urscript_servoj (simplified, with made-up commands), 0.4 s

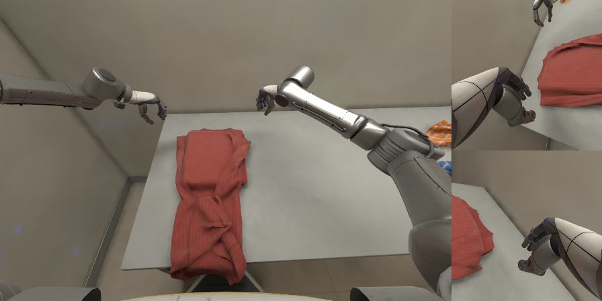R joints 58 44 -51 89 53 -57 27, 792 -175 980, 9 5 -99, 89 44 10, 29, tips 15 28 134, 24 73 136, 6 74 135, -11 75 131. L joints 90 66 -121 78 -14 27 108, 723 300 980, 4 -4 -100, -67 74 -5, 34, tips 14 -26 134, 25 -75 135, 6 -75 135, -11 -75 132. Torso joints 750. Base. Head 0 49. Camera 134 0 1446, 66 0 -75, 0 -100 0
right: servoj([1.0041, 0.7737, -0.8942, 1.5475, 0.9197, -0.9930, 0.4744])
right: rq_move(183)
right: set_thumb([0.015, 0.028, 0.134])
right: set_index([0.024, 0.073, 0.136])
right: set_middle([0.006, 0.074, 0.135])
right: set_ring([-0.011, 0.075, 0.131])
left: servoj([1.5719, 1.1576, -2.1047, 1.3542, -0.2530, 0.4661, 1.8896])
left: rq_move(173)
left: set_thumb([0.014, -0.026, 0.134])
left: set_index([0.025, -0.075, 0.135])
left: set_middle([0.006, -0.075, 0.135])
left: set_ring([-0.011, -0.075, 0.132])
set_torso([0.750])
set_base([0.000, 0.000, 0.0000])
set_head([-0.0014, 0.8489])

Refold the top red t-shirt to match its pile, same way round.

right: servoj([0.9482, 0.7241, -0.9137, 1.6083, 0.7344, -1.0688, 0.6881])
right: set_middle([0.006, 0.073, 0.135])
right: set_ring([-0.011, 0.074, 0.131])
left: servoj([1.4968, 1.0489, -2.0547, 1.2004, -0.2221, 0.5761, 1.7715])
left: rq_move(193)
left: set_thumb([0.015, -0.034, 0.133])
left: set_index([0.024, -0.071, 0.135])
left: set_middle([0.006, -0.072, 0.134])
left: set_ring([-0.011, -0.074, 0.132])
set_head([-0.0002, 0.8489])
